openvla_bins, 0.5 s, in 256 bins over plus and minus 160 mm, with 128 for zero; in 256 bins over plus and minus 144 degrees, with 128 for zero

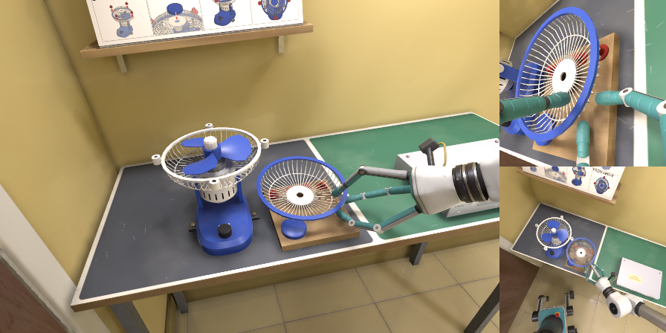R 192 74 585, -67 23 71, 56 78 27, 32, tips 0 -23 199, 20 11 199, -19 11 199. Base. Camera 454, -8 -82 -57

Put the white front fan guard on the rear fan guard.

123 130 133 128 128 128 46 128 128 128 128 128 128 128 128 128 128 128 128
